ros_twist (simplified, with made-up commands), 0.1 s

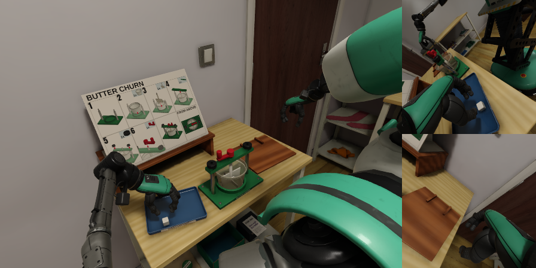R 483 -362 123, 0 1 -100, 100 -2 0, 44, tips 15 17 124, 23 77 126, 6 76 125, -10 40 66, -22 39 59. L 477 260 60, -1 0 -100, 28 96 0, 27, tips 15 -26 124, 23 -68 125, 7 -68 125, -9 -41 66, -22 -39 60. Base. Camera 16 407 601, 71 -47 -52, -59 -80 -8

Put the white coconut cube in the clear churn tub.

right_twist: {linear: {x: 0.000, y: 0.000, z: 0.000}, angular: {x: 0.00, y: 0.00, z: 0.00}}
right_gripper: {position: 0.044}
right_thumb: {thumb_x: 0.000, thumb_y: 0.000, thumb_z: 0.000}
right_index: {index_x: 0.000, index_y: 0.000, index_z: 0.000}
right_middle: {middle_x: 0.000, middle_y: 0.000, middle_z: 0.000}
right_ring: {ring_x: 0.000, ring_y: 0.000, ring_z: 0.000}
right_little: {little_x: 0.000, little_y: 0.000, little_z: 0.000}
left_twist: {linear: {x: -0.010, y: 0.033, z: -0.055}, angular: {x: 0.00, y: 0.00, z: 0.00}}
left_gripper: {position: 0.028}
left_thumb: {thumb_x: 0.000, thumb_y: 0.000, thumb_z: 0.000}
left_index: {index_x: 0.000, index_y: 0.000, index_z: 0.000}
left_middle: {middle_x: 0.000, middle_y: 0.000, middle_z: 0.000}
left_ring: {ring_x: 0.000, ring_y: 0.000, ring_z: 0.000}
left_little: {little_x: 0.000, little_y: 0.000, little_z: 0.000}
cmd_vel: {linear: {x: 0.000, y: 0.000}, angular: {z: 0.00}}
